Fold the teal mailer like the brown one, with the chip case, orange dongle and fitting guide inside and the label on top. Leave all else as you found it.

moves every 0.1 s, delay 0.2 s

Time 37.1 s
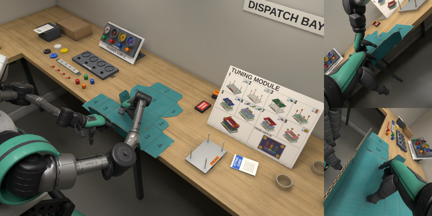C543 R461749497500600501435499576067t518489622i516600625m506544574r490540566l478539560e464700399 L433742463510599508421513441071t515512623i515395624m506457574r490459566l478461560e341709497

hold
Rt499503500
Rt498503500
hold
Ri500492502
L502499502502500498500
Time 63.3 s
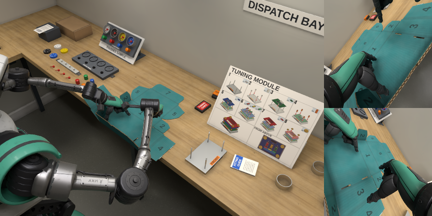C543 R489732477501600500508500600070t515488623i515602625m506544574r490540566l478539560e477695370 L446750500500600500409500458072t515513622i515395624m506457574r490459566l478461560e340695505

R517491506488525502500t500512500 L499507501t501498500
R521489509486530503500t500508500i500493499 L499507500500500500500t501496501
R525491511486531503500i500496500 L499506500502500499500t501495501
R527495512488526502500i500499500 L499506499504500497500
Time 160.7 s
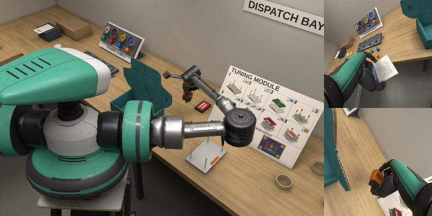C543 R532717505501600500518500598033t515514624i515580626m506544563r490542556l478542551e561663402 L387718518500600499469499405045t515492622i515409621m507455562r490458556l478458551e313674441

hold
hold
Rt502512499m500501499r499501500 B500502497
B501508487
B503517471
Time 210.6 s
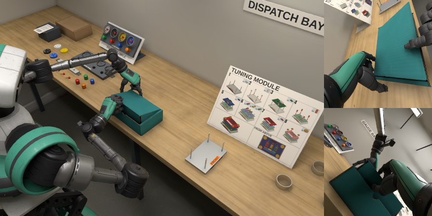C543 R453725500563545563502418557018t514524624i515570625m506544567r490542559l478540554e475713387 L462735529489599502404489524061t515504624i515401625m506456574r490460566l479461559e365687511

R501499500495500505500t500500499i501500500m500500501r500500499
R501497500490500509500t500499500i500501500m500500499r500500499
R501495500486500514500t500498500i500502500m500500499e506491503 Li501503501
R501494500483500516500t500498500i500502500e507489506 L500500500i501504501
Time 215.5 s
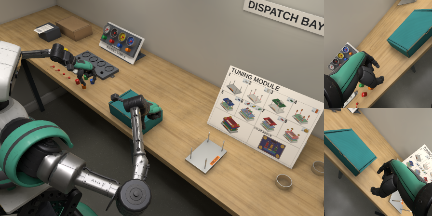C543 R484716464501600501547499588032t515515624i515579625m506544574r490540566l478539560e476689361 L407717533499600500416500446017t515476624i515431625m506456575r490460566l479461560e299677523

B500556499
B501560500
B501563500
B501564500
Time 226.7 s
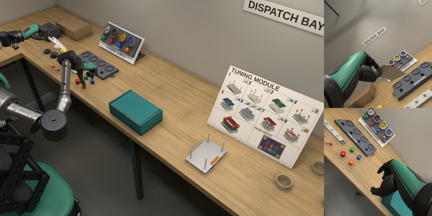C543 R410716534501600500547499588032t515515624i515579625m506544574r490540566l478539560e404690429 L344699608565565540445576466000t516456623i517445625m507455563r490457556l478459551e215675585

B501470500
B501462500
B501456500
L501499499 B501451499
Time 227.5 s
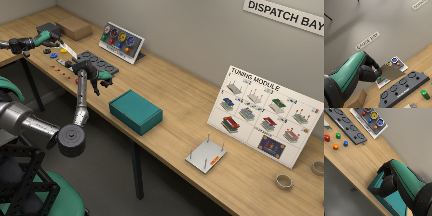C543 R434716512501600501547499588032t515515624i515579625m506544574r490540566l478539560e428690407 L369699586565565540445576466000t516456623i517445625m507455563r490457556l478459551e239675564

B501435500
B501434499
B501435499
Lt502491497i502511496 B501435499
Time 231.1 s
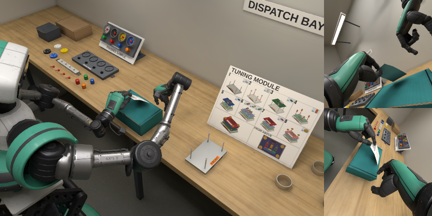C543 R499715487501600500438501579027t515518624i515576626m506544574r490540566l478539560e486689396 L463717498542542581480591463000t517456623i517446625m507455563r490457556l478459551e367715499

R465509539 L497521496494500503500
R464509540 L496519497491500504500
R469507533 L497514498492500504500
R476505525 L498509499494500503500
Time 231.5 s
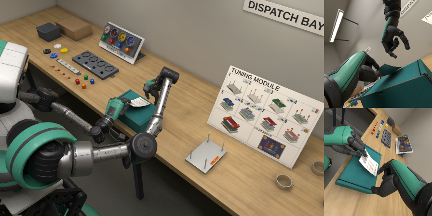C543 R486719501501600499438501579027t515518624i515576626m506544574r490540566l478539560e481690407 L462726497541548578478588457000t517456623i517446625m507455563r490457556l478459551e365718496

R486502514
hold
hold
hold
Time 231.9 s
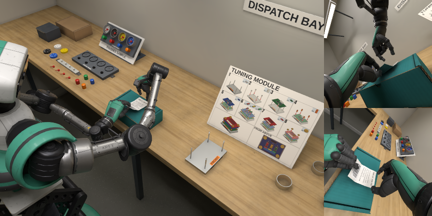C543 R480720508501600500438501579027t515518624i515576626m506544574r490540566l478539560e478690412 L461729496539553575475585453000t517456623i517446625m507455563r490457556l478459551e364719496

R500500500 L500500500
R498503501
R495509503
R492516505 Lt501491497
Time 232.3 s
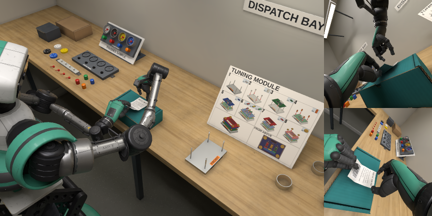C543 R479721509501600500438501579027t515518624i515576626m506544574r490540566l478539560e478690412 L461729496539553575475585453000t517456623i517446625m507455563r490457556l478459551e364719496

R491521506
R492522505
R496518502
R498510500
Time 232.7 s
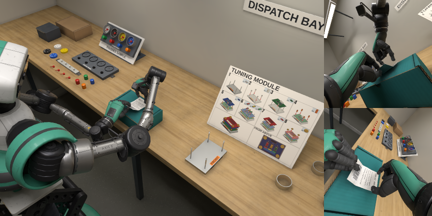C543 R476729511501600500438501579027t515518624i515576626m506544574r490540566l478539560e476693413 L461729496539553575475585453000t517456623i517446625m507455563r490457556l478459551e364719496

R499501499
R498497497
R494491493 L501501501
R490489488e509500487 L501501502
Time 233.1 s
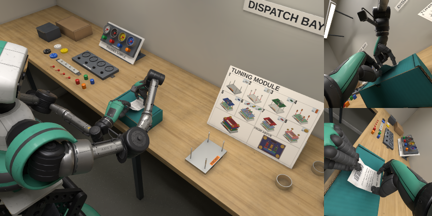C543 R476730510501600500438501579027t515518624i515576626m506544574r490540566l478539560e475694413 L461729496539553575475585453000t517456623i517446625m507455563r490457556l478459551e364719496

R487496486 L501500501
R489505488 L501500501
R493512493
R498513498 L500499501t501495498i501507497
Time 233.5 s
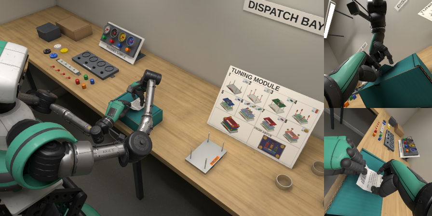C543 R471728506501600500438501579027t515518624i515576626m506544574r490540566l478539560e478696408 L462729497539553575475585453000t517456623i517446625m507455563r490457556l478459551e365719496

R500511500 L500497502t500499500i500501500
R500510500 L501494503t500501500i500499500
L502493504t500501500i500498500
R501510500 L502492504t500501499i500497500e502495505
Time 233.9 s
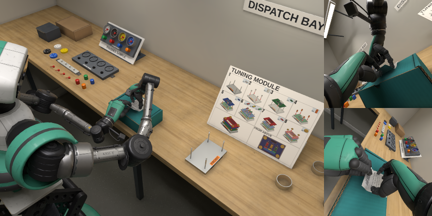C543 R471730505501600501439500579028t515517624i515576626m506544574r490540566l478539560e478697407 L462729497539553575475585453000t517459624i517446625m507455563r490457556l478459551e365719496

L502493504t499500499i499496500
Rt500502501i500501500 L502494503t498507499i499492501m500501503r500502502l500501502
L501496502t497514499i498486501m500502504r500501504l501503503
L500497501t497517498i499487500m500501508r500503505l500502505
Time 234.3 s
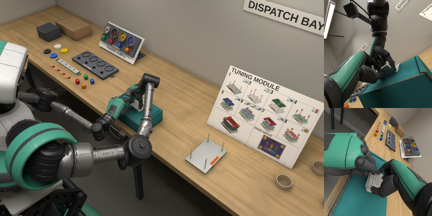C543 R471730506501600501438500579028t515516624i515576625m506544574r490540566l478539560e478697407 L463726499539553575475585453002t517466625i516441625m507455563r490457556l478459552e365717497

Lt497514498i499491500r500501506l500501503
L499499500t497510499m500500506l500500502
Rt499502500 L498498497t497505499m500500504r500500504l501500502
L497497494t497501500
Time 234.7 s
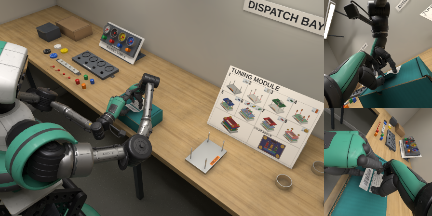C543 R471730505501600500438500579028t515517625i515576625m506544574r490540566l478539560e478697407 L463725499539553575475585453027t516484623i515428625m507456571r490460563l478461556e365717498

L496496491t497497500r500500502
L495495489t497495500r500500502l500500502
Ri499501500 L495494488t497494500
Rt497503499 L496494489t497494499e498505495
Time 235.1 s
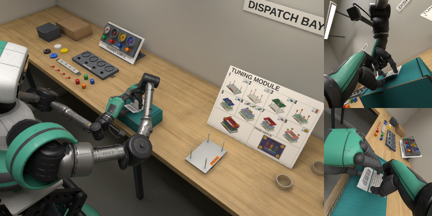C543 R470730506501600500438501579028t517516625i516576625m506544574r490540566l478539560e478697407 L461725497539553576476585453028t516486624i515428625m507457574r490460565l479461558e365717497

Rt496503499 L497494491t497493499e496508493
Rt495503499 L497495493t497493499e496507494
Lt501497501
L501501501t502500501
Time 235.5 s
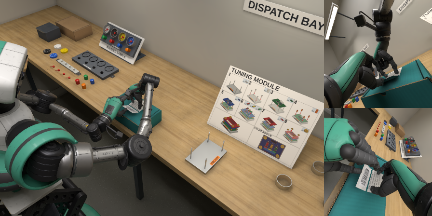C543 R470730505501600501438500579027t516518624i515576625m506544574r490540566l478539560e478697407 L460722494539553575475585453022t513479623i515428625m507457574r490460566l479461559e364720495

Rt497502500
Rt497502500
Ri499501501 Lt501500500
hold
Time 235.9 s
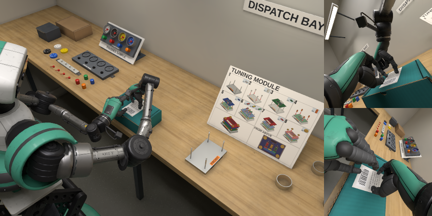C543 R470730505501600501438500579027t515518624i515576625m506544574r490540566l478539560e478697407 L460722493539553575475585453021t514479624i515428625m507457574r490460566l479461559e364720495

L502501502
Rt498501500
L502501502
Rt499501500i500502500 L502501502
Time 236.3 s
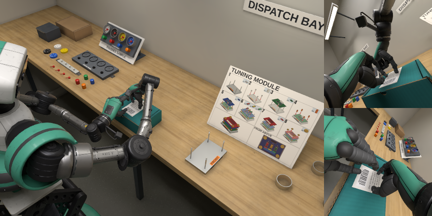C543 R470730505501600501438499579026t514518624i515576626m506544574r490540566l478539560e478697407 L460723494539553575475585453021t515479624i515428625m507457574r490460566l479461559e364720495

hold
Rt499500500
hold
Rt499500501i499502501 L497498501
L491495501499501501500t500502500i500498500
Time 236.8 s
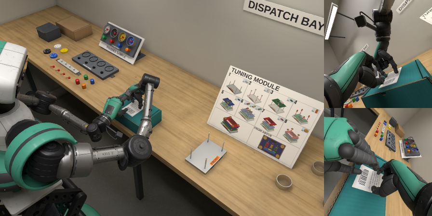C543 R470730505501600501438500579026t514518624i515576625m506544574r490540566l478539560e478697407 L460723494539553575475585453021t515479624i515428625m507457574r490460566l479461559e364720495

Rt500499501 L481492507496505504500t500507500i500493500
L473490515492511507500
R502508500t500498500 L467490524487518511500
R502505500i499503500 L464491530484522514500e426465540
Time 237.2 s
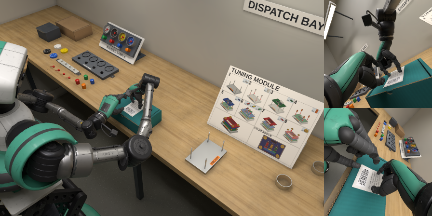C543 R471730505501600501438500579026t514519625i515576626m506544574r490540566l478539560e478697407 L453720496542559569468581451029t515483624i515423625m507456574r490460566l479461559e355718500

R501499499 L464492534482524516500e420450537
R499492497t501498500 L465492535482524517500e422439527
R493488491499499500500 L468493540481518519500e437439516
R486488484500498500500t501500500i501499500 L472493547480510522500
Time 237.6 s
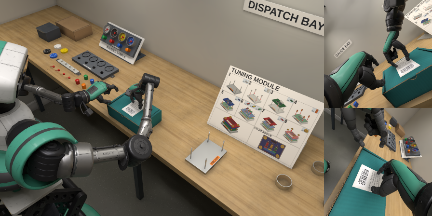C543 R470729505501600500438501579028t514517625i514578626m506544574r490540566l478539560e478697406 L439718508544581539436558450032t515485624i515421625m507456574r490460566l479461559e326701515

R483495480500498500500i501498500 L477494552480504525500
R484503481 L480495553481502525500
R489510487 L486496540485501519500
R494515493 L491498523491501511500
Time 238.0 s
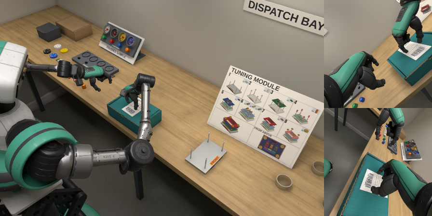C543 R464727497501600500437501578028t515517625i515577626m506544574r490540566l478539560e480699400 L428716529513599510418517446032t515485624i515421625m507456574r490460566l479461559e316684518

R497513497 L496500507496501505500
R499509498 L498500501499500502500
R499503499 L500500499
R500498499
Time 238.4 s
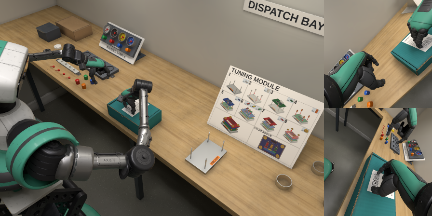C543 R463731496501600501437500578028t515517625i515577626m506544574r490540566l478539560e480701398 L426715532507600504417508446032t515485624i515421625m507456574r490460566l479461559e317682519

R501489498499501500500i500499500
R503478495500502500500t500499500i500500499
R514474486501511500500t500497500i500502500
R530479474502521500500i500503500
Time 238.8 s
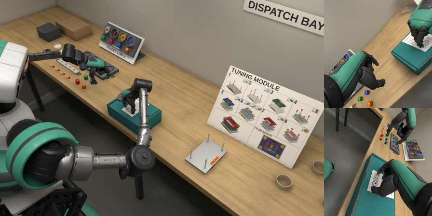C543 R463725495501600500439500579028t515517625i515576625m506544574r490540566l478539560e481700397 L426716533507600504417508445032t515485624i515421625m507456574r490460566l479461559e317682519

R545484465503530501500
R552486461503535501500e513491442
R555487460503537501500
R554487460503537501500
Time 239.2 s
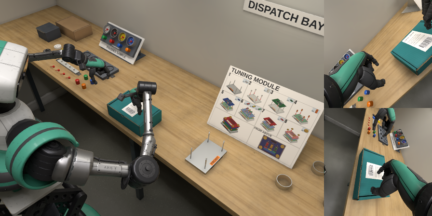C543 R479719483501600504471496596031t515515625i515579626m506544574r490540566l478539560e486698379 L426715532507600504417508445032t515485624i515421625m507456574r490460566l479461559e317682519

R546488466503532501500
R536491474502524500500
R521495485501514500500
R509498494
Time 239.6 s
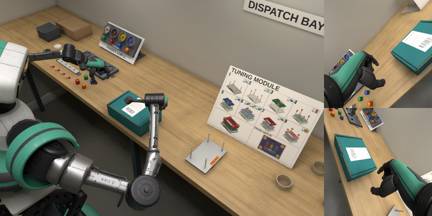C543 R497714469502600508515492599032t515515625i515579626m506544574r490540566l478539560e487693361 L426715532507600504417508445032t515485624i515421625m507456574r490460566l479461559e317682519

R501500499500502500500
hold
R500500500
hold
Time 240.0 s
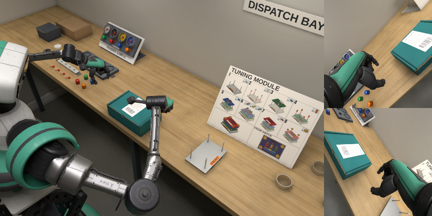C543 R500714468503600508521491597032t515515625i515579626m506544574r490540566l478539560e486692359 L426715532507600504417508445032t515485624i515421625m507456574r490460566l479461559e317682519

hold
L499499500
hold
L499499499
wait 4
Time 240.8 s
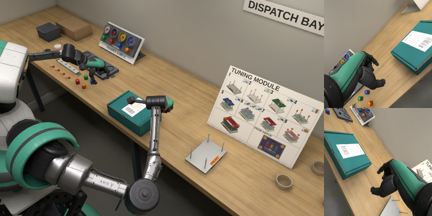C543 R500714468503600508521491597032t515515625i515579626m506544574r490540566l478539560e486692359 L426715532507600504417508445032t515485624i515421625m507456574r490460566l479461559e317682519

hold
hold
hold
hold
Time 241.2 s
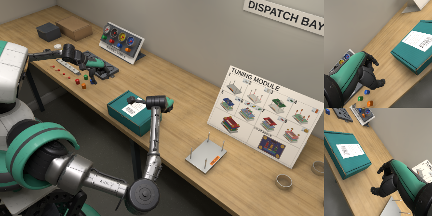C543 R500714468503600508520491597032t515515625i515579626m506544574r490540566l478539560e486692359 L426715532507600504417508445032t515485624i515421625m507456574r490460566l479461559e317682519

hold
hold
hold
hold
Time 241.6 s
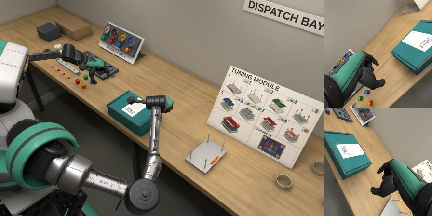C543 R500714468503600508520491597032t515515625i515579626m506544574r490540566l478539560e486692359 L426715532507600504417508445032t515485624i515421625m507456574r490460566l479461559e317682519

done
